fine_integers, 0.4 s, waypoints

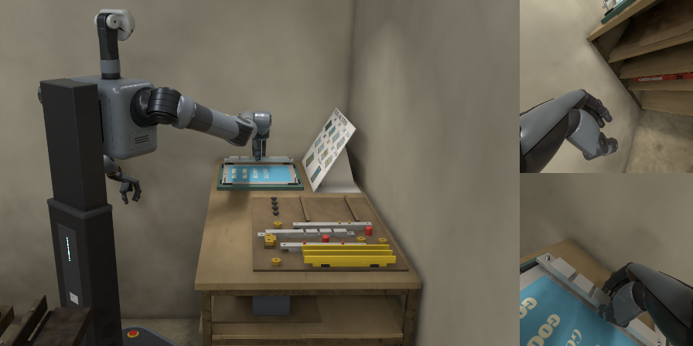R 732 -80 946, 1 1 -100, 75 66 2, 18, tips 17 36 123, 26 71 124, 6 71 124, -15 71 121. L 291 261 787, 1 0 -100, -100 0 -1, 30, tips 17 -24 124, 26 -70 125, 6 -70 125, -13 -41 66. Base. Camera -1003 -1460 1597, 75 59 -31, 62 -78 1
73184,-8027,94555,12838,28564,197,1826,1682,3601,12256,2572,7086,12416,560,7069,12390,-1470,7063,12089,29084,26108,78741,-22186,22204,-69,2979,1651,-2370,12382,2562,-7007,12489,560,-6992,12486,-1314,-4059,6648,0,0,0

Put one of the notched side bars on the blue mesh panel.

73137,-8051,92794,12842,28551,198,337,1979,5917,11304,2478,5764,12031,560,6244,12131,-1480,6677,12010,29061,26106,78751,-22184,22202,-73,2998,1657,-2351,12384,2553,-7012,12487,560,-6981,12440,-1336,-4071,6597,0,-1,-4
